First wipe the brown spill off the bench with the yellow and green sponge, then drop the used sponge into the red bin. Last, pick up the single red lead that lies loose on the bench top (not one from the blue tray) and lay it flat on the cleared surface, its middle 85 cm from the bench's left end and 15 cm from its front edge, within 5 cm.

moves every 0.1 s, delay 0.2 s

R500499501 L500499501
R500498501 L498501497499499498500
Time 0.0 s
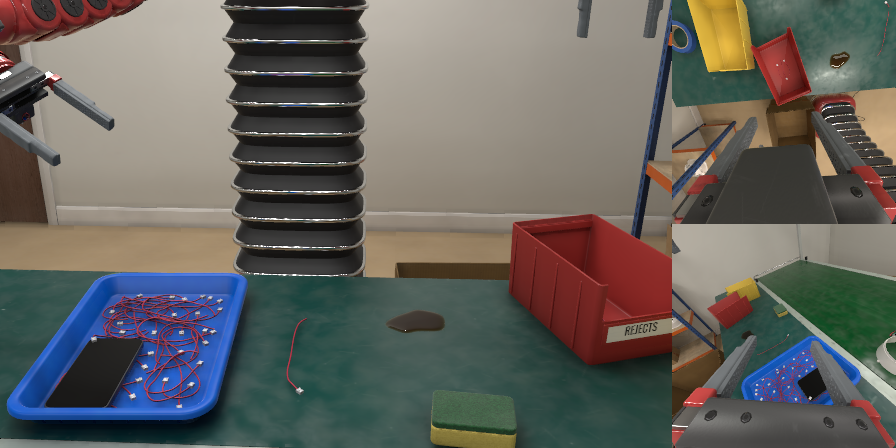C522 R420559462582543461446530421080e376526537 L597530494500600500400500505080e557468521

L496503490499497495500
R500497502 L492507479498494491500
R500497501 L487512469497491487500
R500496501 L482516459494488484500
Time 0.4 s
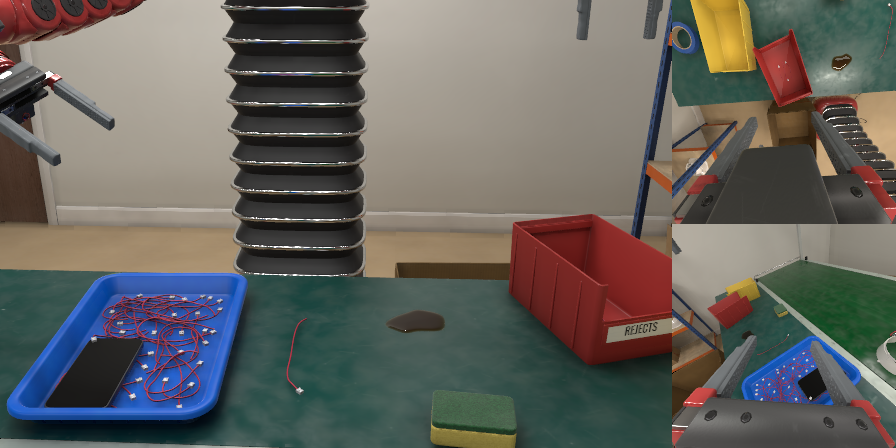C522 R420558462581543461446530421080e376525537 L596530492503600499400503504080e555468521

R500495501 L477519452492487482500
R500494502 L473520447489487482500
R500494502 L468523445488489483500
R500494502 L465524445486490486500
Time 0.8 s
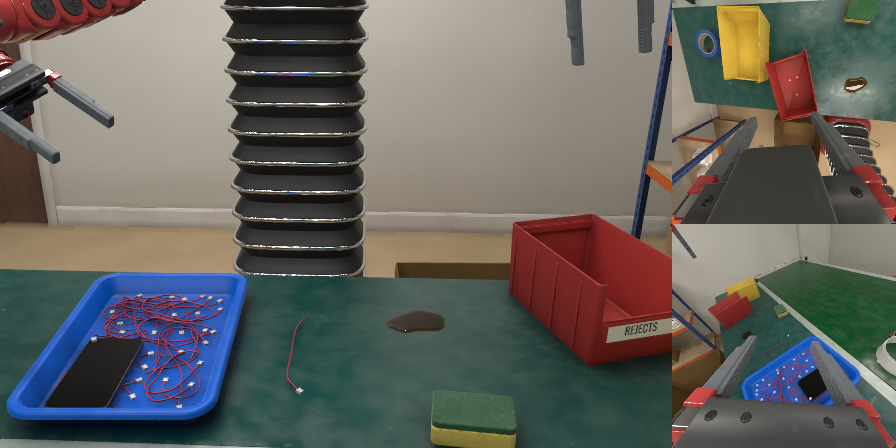C522 R420557461581543461446530421080e376525537 L590536479520598495402519490080e544476516

R501493502 L462526447485491488500
R501493502 L459526449484492491500e462540493
R501492502 L457527450483494494500e473550497
R501492502 L454528453483495497500e482555499
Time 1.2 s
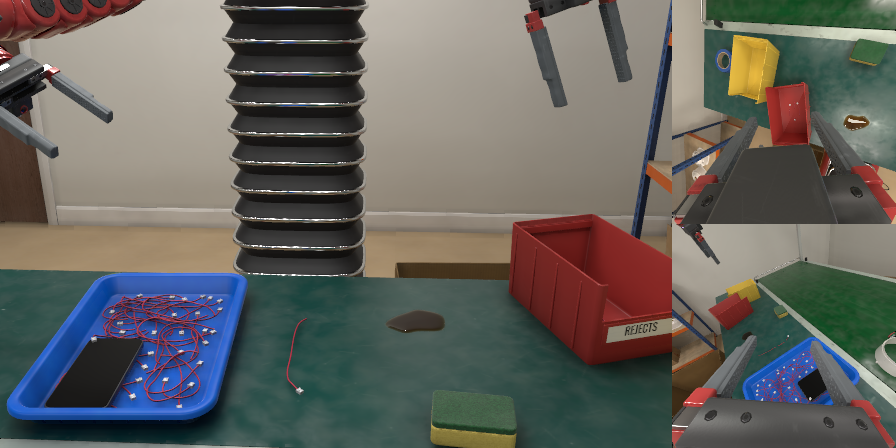C522 R420556461581543461446530421080e376524537 L579545461536592485408531475080e528487512

R501492501 L452533455483496499500e480548499
R502493501 L449535458484497502500e477537498
R501493502 L448536461484497504500
R501494502 L446534464485497506500
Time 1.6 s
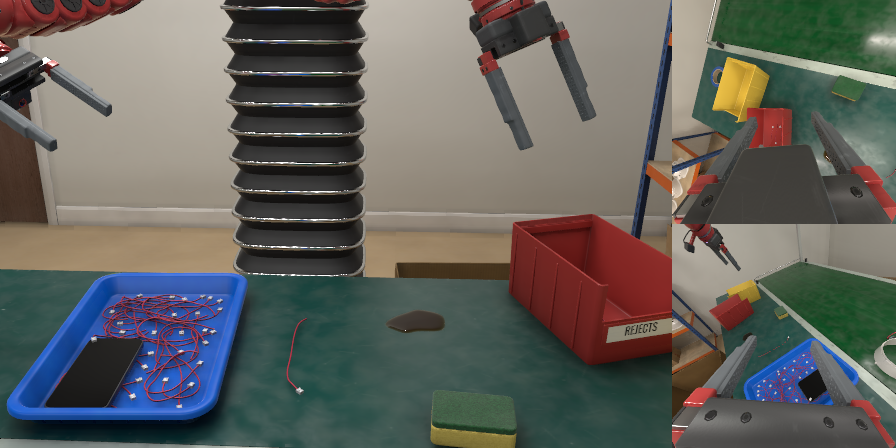C522 R419553461581543461446530421080e375523537 L564554445541587471411529464080e520502511

R501494502 L447534467485497508500
R502494502 L448533471486498509500
R502495502 L449532475487498510500
R501496502 L456528480489498510500e479508498
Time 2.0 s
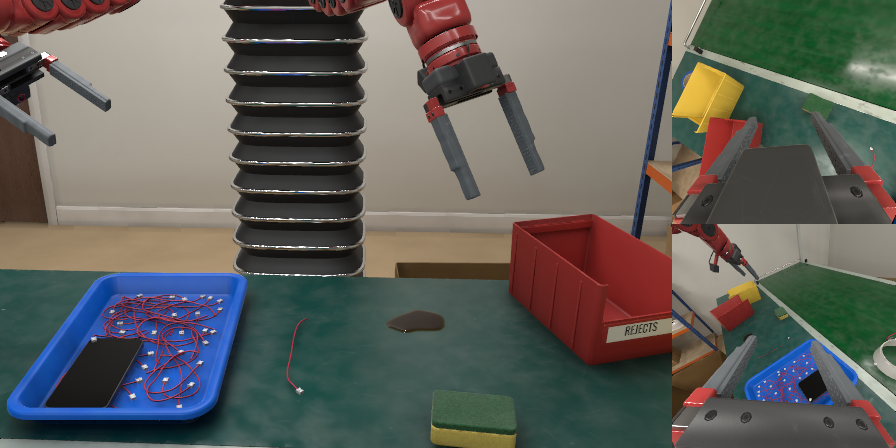C522 R419552461581543461446530421080e375522537 L546566433536584459411517457080e511510511

R501497502 L464522485492499509500e482499495
L477514492495499506500
L488506496
hold
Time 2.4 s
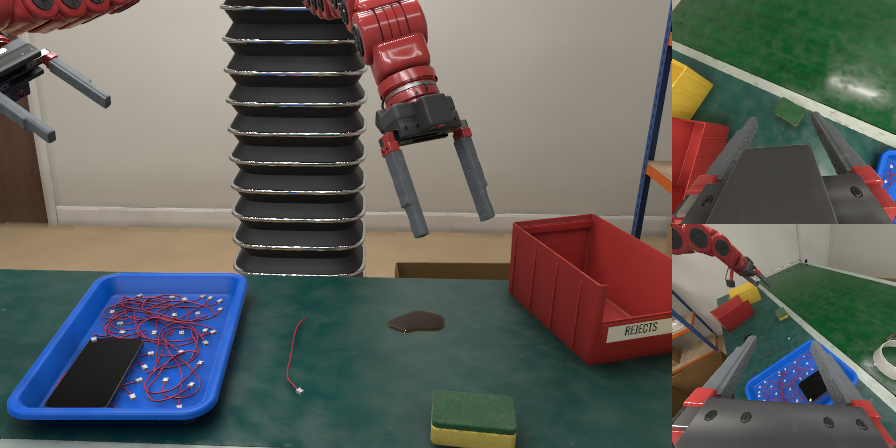C522 R419551462581543461446530421080e375521537 L532575427528582451411503454080e504514510

hold
hold
hold
hold
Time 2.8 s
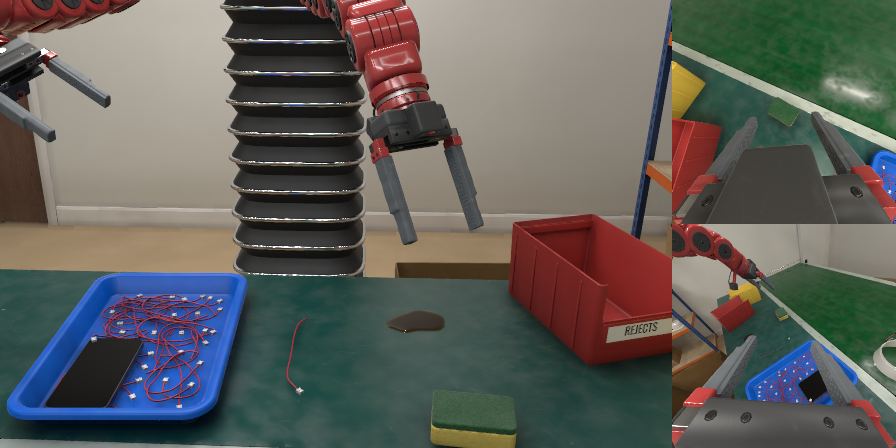C522 R419551462581543461446530421080e375521537 L530576426527582450412501453080e502513510

R502498502 L501498503
R503497503
L502498503
hold
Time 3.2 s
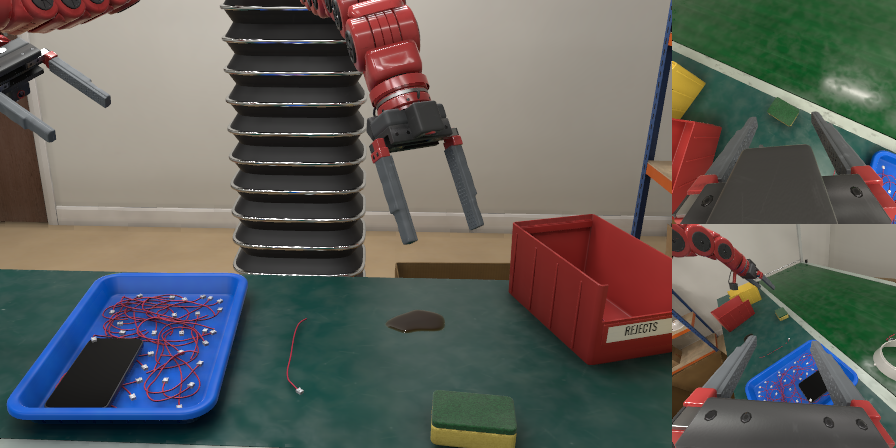C522 R420551462581543461446530421080e375521537 L530576426527582449412501453080e502513510

hold
hold
hold
R501502501e499502498 L500502502e500503499
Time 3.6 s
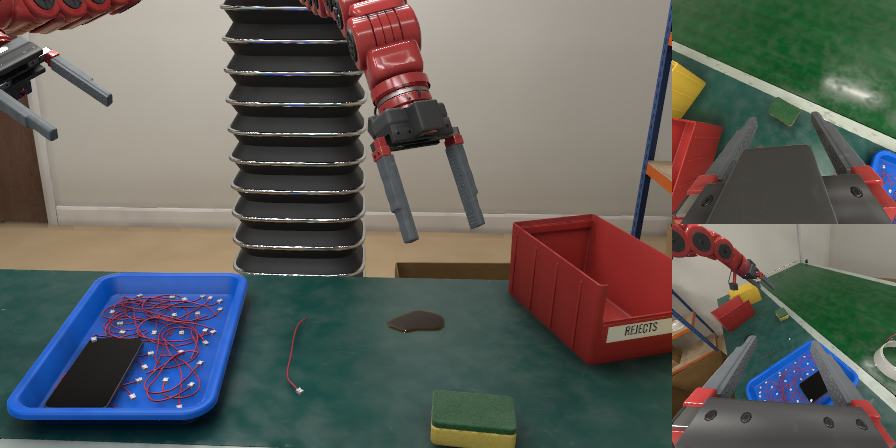C522 R420551462581543461446530421080e376522537 L530576426527582449412501453080e503513510

R501507502e499508498 L500507502e500508499
R501515502e499516498 L500515502e500516499
R501522501e500523498 L501522501e501523498
R501529501e500528498 L501529501e501529498
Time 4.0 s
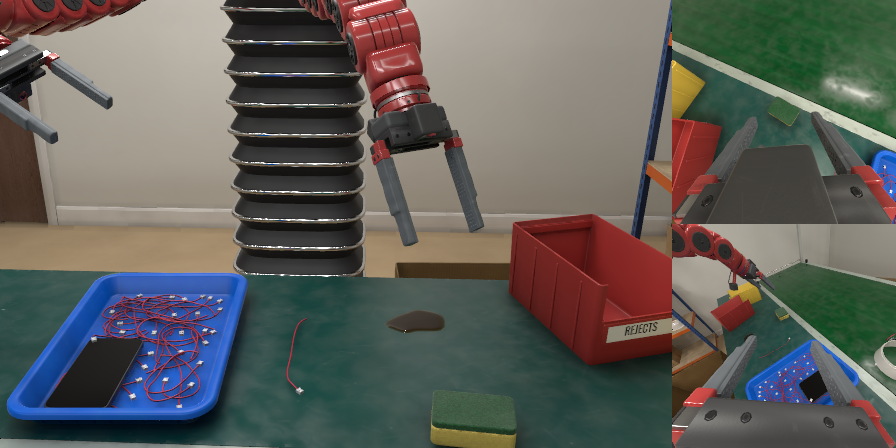C522 R420552462581543461446530421080e376522537 L530577427527582449412500453080e502514510

R501532501e500530498 L501532501e501531498
R501530502e500529499 L501531502e501530499
R501528502e500527499 L501528502e501528499
R502524502e500525498 L501524502e501526499
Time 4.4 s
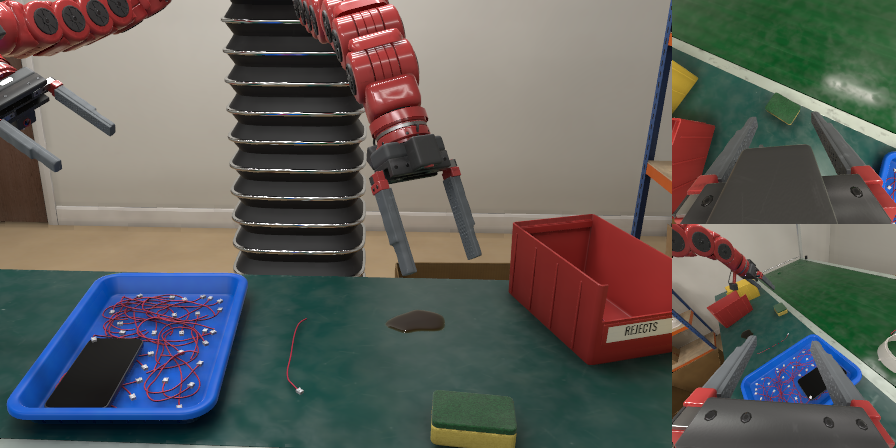C522 R420562462581543461446530421080e376531537 L530587426527582449412501453080e502522510

R502523501e499524498 L501523501e501525499
R502525501e499526498 L501525501e501527498
R501528501e499528498 L501528501e501529498
R501528501e499528499 L500528501e501530499
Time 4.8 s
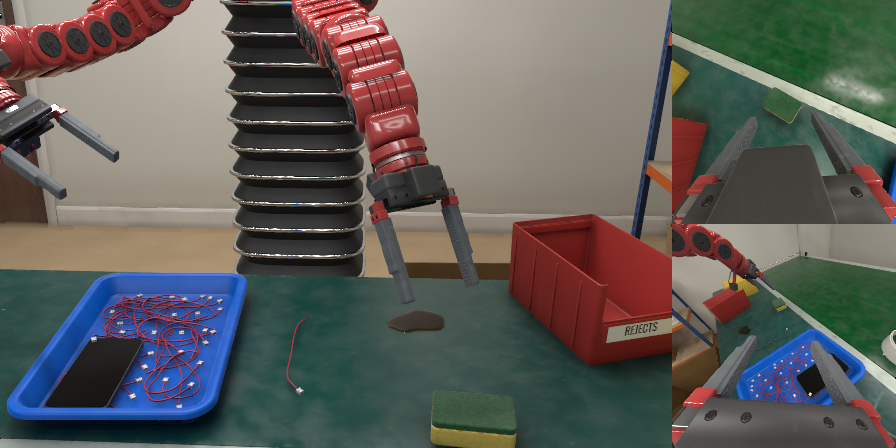C522 R420571462581543461446530421080e376540537 L530596426527582449412500453080e503531510

R501527501e499528499 L501528502e501530499
R501527502e499528499 L501527502e501530499
R501527502e499529499 L501528502e501530499
R501527502e499528498 L500526501e501529499
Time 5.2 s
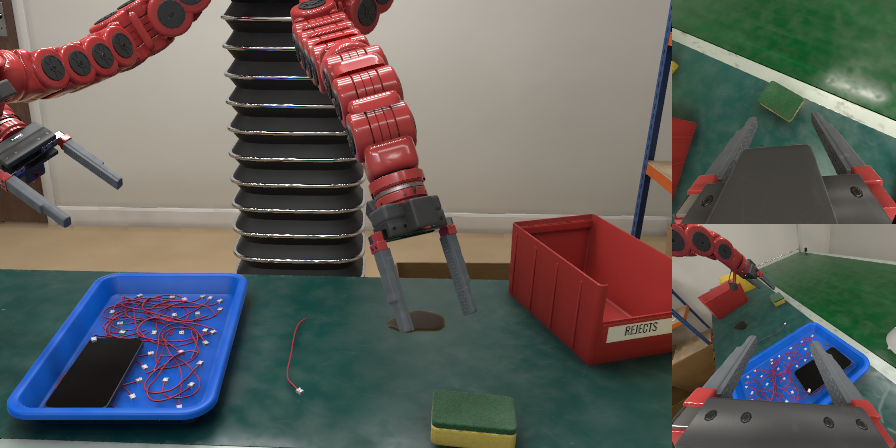C522 R420580462581543461446530421080e376549537 L530606426527582449412501453080e502541510

R501523501e499525498 L500523501e500526499
R501516501e499520498 L501516501e500521499
R501508501 L501509501
hold
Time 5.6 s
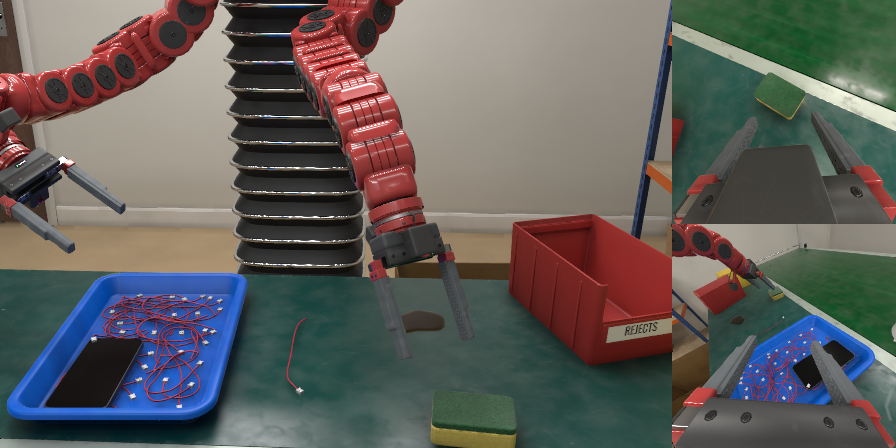C522 R420589462581543461446530421080e376558537 L530614426527582449412501453080e503550510

hold
hold
L501506500
L502513497
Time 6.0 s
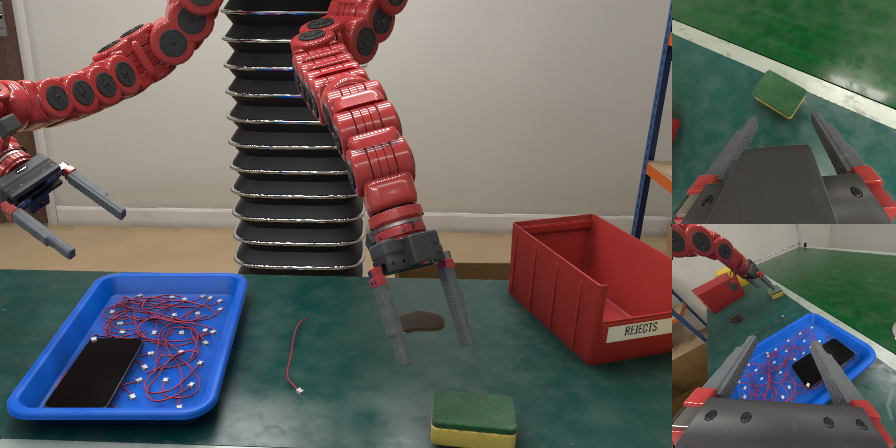C522 R420590462581543461446530421080e376561537 L530616426527582449412500453080e502553510

L504523493
L506528490
L507529489
L507525488
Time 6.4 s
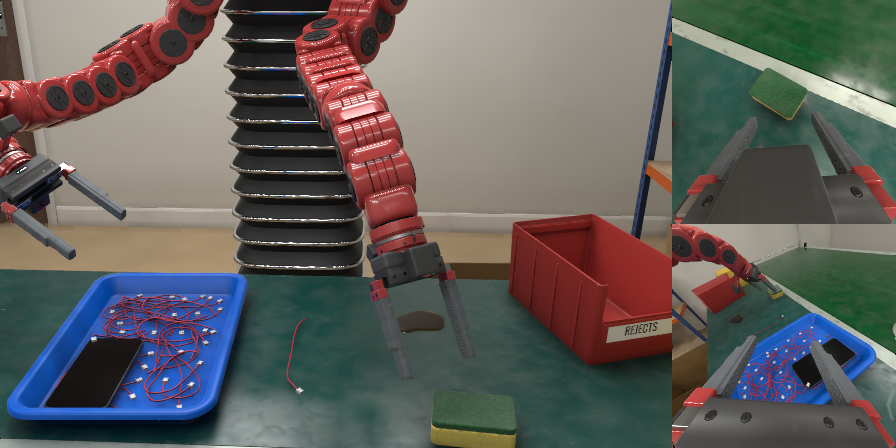C522 R420590462581543461446530421080e376562537 L531621425527582450412501453080e503555509

L507520489
L506515492
L504508495499501501500
hold
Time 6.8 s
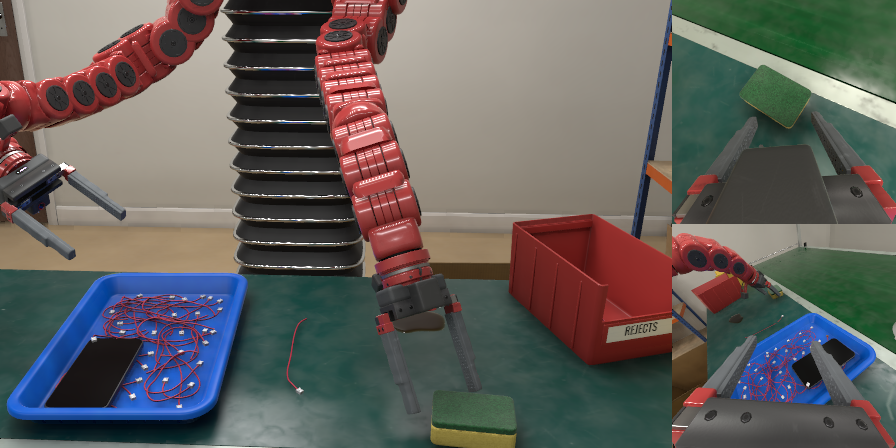C522 R420590462581543461446530421080e376562537 L533629420528582450412501453080e508559504

hold
R501499502
hold
hold
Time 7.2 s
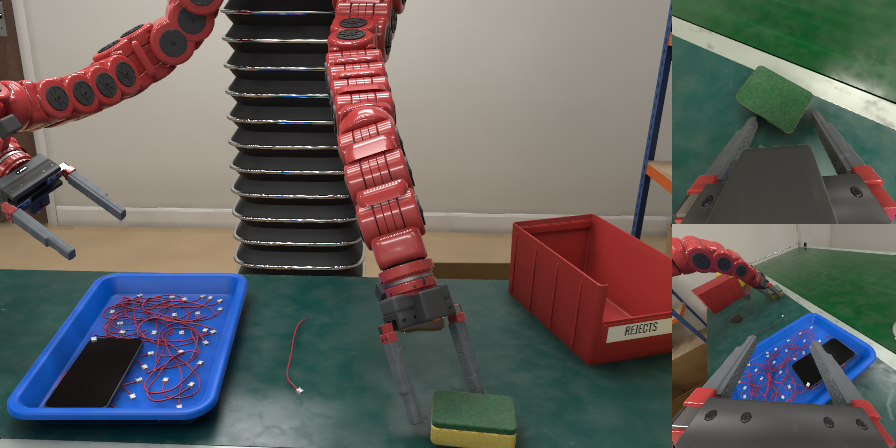C522 R420590462581543461446530421080e376562537 L533631419527582449411500454080e510559502

hold
hold
L498498503
hold
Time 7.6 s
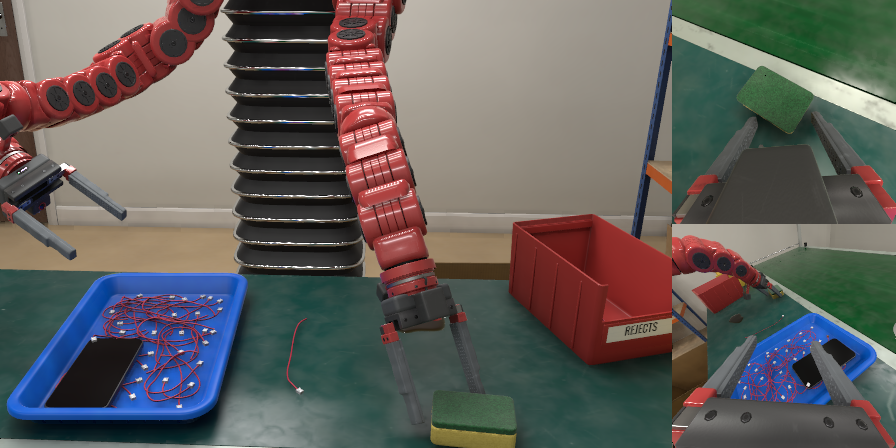C522 R420591462582543461446530421080e376562537 L534631419527582449411500454080e511559502

hold
R501499501 L500499503
hold
hold
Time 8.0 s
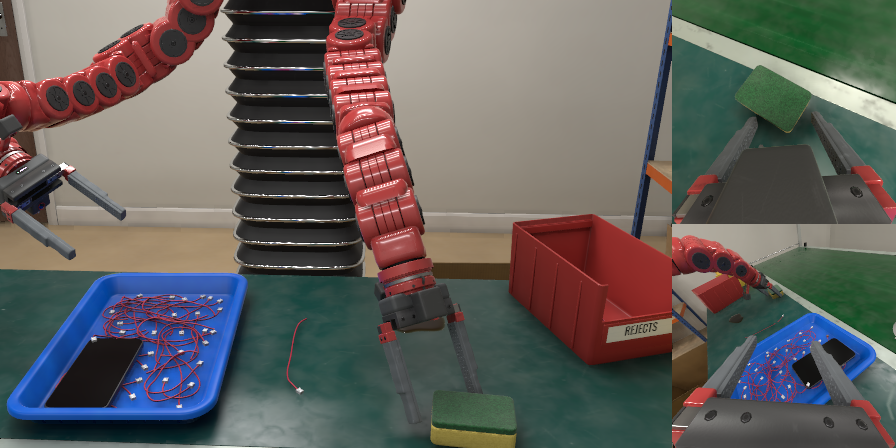C522 R420591462581543461446530421080e376562537 L533631419527582449411500454080e510559502

L501498503500500500460
L501498503500500500460
L501498502500500500460
L501498502500500500460
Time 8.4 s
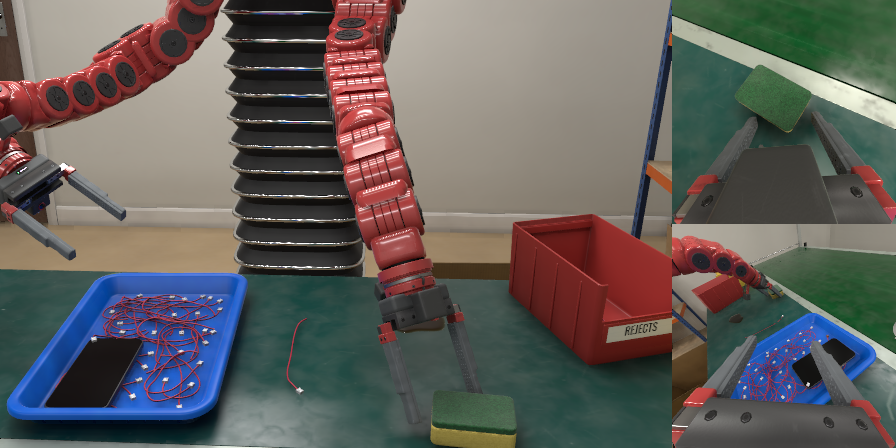C522 R420591462581543461446530421080e376562537 L533631419527582449411500454076e510559502

L501498502500500500490
L500499503500500500490
L500499503500500500490
L500499502500500500490
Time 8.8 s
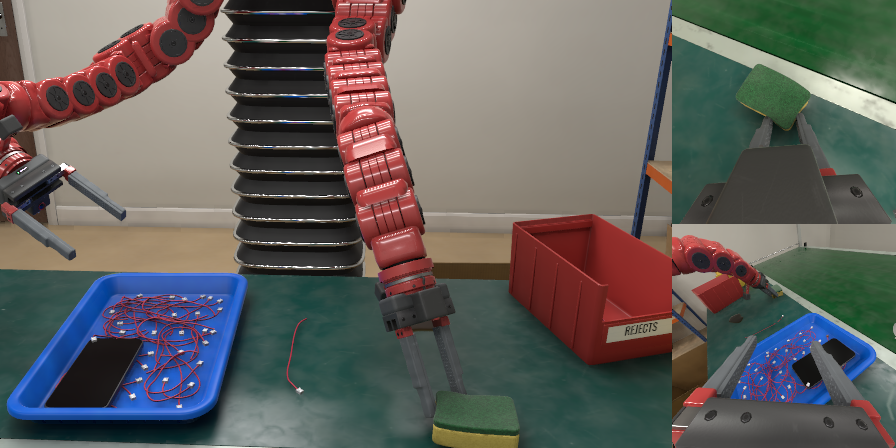C522 R420591462581543461446530421080e376562537 L533631419527582449411500454042e510559502

L501498502500500500490
L501498502500500500490
L500498502500500500490
L500498503499500500490
